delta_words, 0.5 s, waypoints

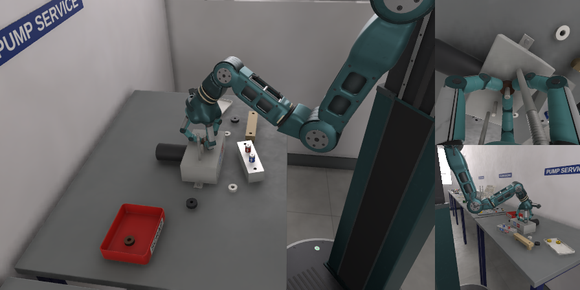R -54 629 805, 0 100 0, 99 0 -16, 18, tips 0 -18 135, 15 9 136, -15 9 136. Base. Camera 687, -2 62 78, 100 3 0

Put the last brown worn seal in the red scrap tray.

R up 15 close 15t500521484i473485471m527485473 B500500500
